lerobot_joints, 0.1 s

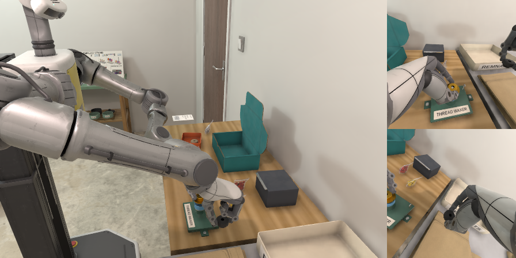R joints 95 112 -123 108 -96 25 -156, 474 -536 152, 0 1 -100, 100 -9 0, 14, tips 15 30 134, 17 72 135, 7 49 68, -11 46 60. L joints 68 -2 -90 92 11 -67 137, 475 -356 91, -2 -63 -77, -100 4 -1, 11, tips 15 -31 134, 17 -69 135, 7 -48 68, -11 -47 60. Torso joints 723. Base. Camera 260 -990 636, 27 87 -42, 95 -30 -1
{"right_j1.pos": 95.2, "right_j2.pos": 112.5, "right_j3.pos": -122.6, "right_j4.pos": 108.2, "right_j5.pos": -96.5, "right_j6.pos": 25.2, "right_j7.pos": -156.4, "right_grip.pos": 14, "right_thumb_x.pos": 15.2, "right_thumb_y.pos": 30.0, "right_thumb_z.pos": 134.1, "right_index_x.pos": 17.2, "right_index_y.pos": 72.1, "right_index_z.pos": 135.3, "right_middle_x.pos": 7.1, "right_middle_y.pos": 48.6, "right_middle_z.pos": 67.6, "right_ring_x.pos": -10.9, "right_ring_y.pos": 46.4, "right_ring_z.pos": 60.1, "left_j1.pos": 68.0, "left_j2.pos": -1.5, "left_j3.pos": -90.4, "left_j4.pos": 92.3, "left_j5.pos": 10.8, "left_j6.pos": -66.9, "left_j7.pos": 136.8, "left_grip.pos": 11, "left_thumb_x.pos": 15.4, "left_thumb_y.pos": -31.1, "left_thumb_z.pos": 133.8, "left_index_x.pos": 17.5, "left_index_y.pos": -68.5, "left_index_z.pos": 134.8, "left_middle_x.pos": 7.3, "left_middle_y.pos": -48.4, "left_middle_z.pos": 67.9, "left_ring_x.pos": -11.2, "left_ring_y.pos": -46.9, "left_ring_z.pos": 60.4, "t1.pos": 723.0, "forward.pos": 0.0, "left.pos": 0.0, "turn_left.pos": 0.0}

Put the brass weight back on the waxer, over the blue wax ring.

{"right_j1.pos": 95.2, "right_j2.pos": 112.5, "right_j3.pos": -122.6, "right_j4.pos": 108.3, "right_j5.pos": -96.5, "right_j6.pos": 25.2, "right_j7.pos": -156.4, "right_grip.pos": 0, "right_thumb_x.pos": 16.2, "right_thumb_y.pos": 43.1, "right_thumb_z.pos": 130.6, "right_index_x.pos": 18.4, "right_index_y.pos": 58.7, "right_index_z.pos": 132.0, "right_middle_x.pos": 7.1, "right_middle_y.pos": 47.9, "right_middle_z.pos": 68.2, "right_ring_x.pos": -10.9, "right_ring_y.pos": 45.7, "right_ring_z.pos": 60.2, "left_j1.pos": 69.0, "left_j2.pos": -1.5, "left_j3.pos": -93.1, "left_j4.pos": 91.3, "left_j5.pos": 10.5, "left_j6.pos": -65.3, "left_j7.pos": 139.8, "left_grip.pos": 0, "left_thumb_x.pos": 16.4, "left_thumb_y.pos": -41.1, "left_thumb_z.pos": 131.8, "left_index_x.pos": 17.4, "left_index_y.pos": -59.5, "left_index_z.pos": 132.8, "left_middle_x.pos": 7.3, "left_middle_y.pos": -48.4, "left_middle_z.pos": 67.8, "left_ring_x.pos": -11.2, "left_ring_y.pos": -47.0, "left_ring_z.pos": 60.5, "t1.pos": 723.0, "forward.pos": 0.0, "left.pos": 0.0, "turn_left.pos": 0.0}
